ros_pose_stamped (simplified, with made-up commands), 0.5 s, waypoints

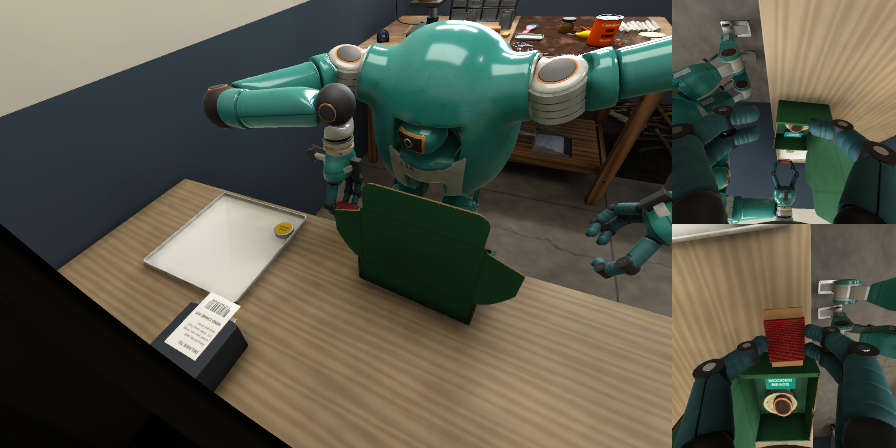R 381 -115 113, -1 -1 -100, -100 6 1, 38, tips 0 -26 145, 12 29 146, -12 29 147. L 363 347 143, -1 -50 -87, 100 -1 0, 49, tips 0 34 130, 12 -32 130, -12 -32 130. Base. Camera 871 164 576, -63 -39 -67, -46 88 -8
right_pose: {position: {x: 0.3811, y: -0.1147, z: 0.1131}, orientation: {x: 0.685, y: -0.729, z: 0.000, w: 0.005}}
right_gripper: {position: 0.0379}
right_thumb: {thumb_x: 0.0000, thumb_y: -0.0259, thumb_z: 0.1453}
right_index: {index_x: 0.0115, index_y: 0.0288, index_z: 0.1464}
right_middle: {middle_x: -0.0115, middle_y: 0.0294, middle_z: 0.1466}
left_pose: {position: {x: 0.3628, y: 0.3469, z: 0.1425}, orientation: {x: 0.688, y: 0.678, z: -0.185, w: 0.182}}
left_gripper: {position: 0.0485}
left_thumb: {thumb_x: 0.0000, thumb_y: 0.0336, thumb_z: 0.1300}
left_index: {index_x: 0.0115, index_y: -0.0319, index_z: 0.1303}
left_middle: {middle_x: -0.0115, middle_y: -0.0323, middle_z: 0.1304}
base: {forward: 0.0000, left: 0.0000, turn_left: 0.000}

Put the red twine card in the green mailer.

right_pose: {position: {x: 0.3977, y: 0.0341, z: 0.1135}, orientation: {x: 0.683, y: -0.731, z: -0.002, w: 0.004}}
right_gripper: {position: 0.0235}
right_thumb: {thumb_x: 0.0000, thumb_y: -0.0131, thumb_z: 0.1412}
right_index: {index_x: 0.0115, index_y: 0.0183, index_z: 0.1443}
right_middle: {middle_x: -0.0115, middle_y: 0.0188, middle_z: 0.1445}
left_pose: {position: {x: 0.3628, y: 0.3467, z: 0.1429}, orientation: {x: 0.688, y: 0.678, z: -0.185, w: 0.183}}
left_gripper: {position: 0.0487}
left_thumb: {thumb_x: 0.0000, thumb_y: 0.0332, thumb_z: 0.1301}
left_index: {index_x: 0.0115, index_y: -0.0318, index_z: 0.1302}
left_middle: {middle_x: -0.0115, middle_y: -0.0323, middle_z: 0.1303}
